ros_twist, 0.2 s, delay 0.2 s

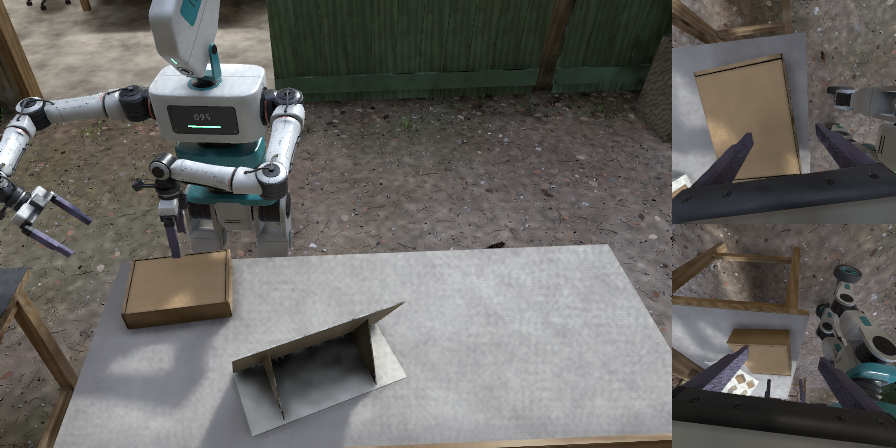R 406 -355 983, -2 67 -74, -100 -3 0, 128. L 368 -69 942, 10 -3 -99, -98 -20 -9, 115. Base. Camera 1496 523 2045, -74 -8 -66, -8 100 -2

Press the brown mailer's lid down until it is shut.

right_twist: {linear: {x: 0.000, y: 0.000, z: 0.000}, angular: {x: 0.00, y: 0.00, z: 0.00}}
right_gripper: {position: 0.128}
left_twist: {linear: {x: -0.054, y: 0.139, z: 0.103}, angular: {x: -0.19, y: -0.10, z: -0.02}}
left_gripper: {position: 0.124}
cmd_vel: {linear: {x: 0.000, y: 0.000}, angular: {z: 0.00}}
